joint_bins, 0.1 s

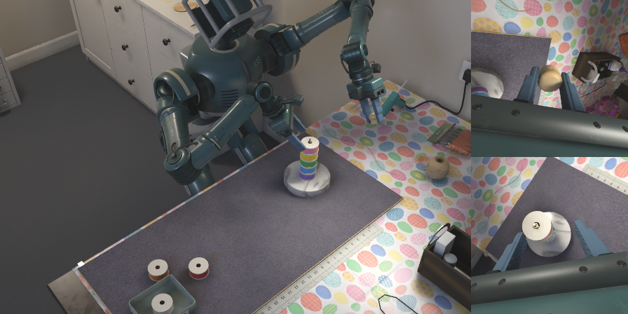R joints 87 33 -61 123 -102 87 42, 415 -20 218, 42 43 -80, 71 -70 0, 76. L joints 139 42 -122 108 -83 66 149, 516 190 242, 53 -2 -85, 85 -2 53, 32. Torso joints 246. Base. Camera 1290 -956 1306, -58 45 -67, 64 77 -3

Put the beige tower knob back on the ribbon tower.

121 145 137 129 144 123 100 176 125 116 135 122 144 137 130 49 128 128 128 128
